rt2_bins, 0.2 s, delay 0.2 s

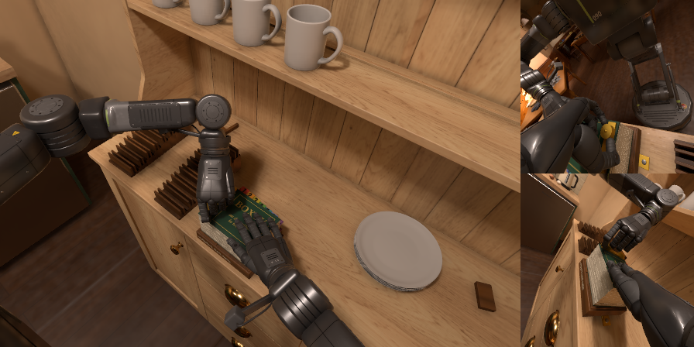R 393 -148 65, 18 21 -96, 59 76 28, 30, tips 56 104 74, 27 143 97, 5 153 102, -18 145 97, -40 123 85. L 435 -2 109, 0 0 -100, 85 53 0, 14, tips 18 -26 107, 18 -66 109, 6 -45 63, -10 -43 56, -22 -42 51. Base. Camera 120 -296 726, 57 31 -76, 51 -86 3

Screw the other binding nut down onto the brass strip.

0 128 128 128 128 128 128 215 128 128 128 128 128 128 128 128 128 128 128 128 128 128 128 128 129 128 128 126 210 200 128 128 128 128 128 128 128 128 131 128 128 128 128 128 130 128 128 128
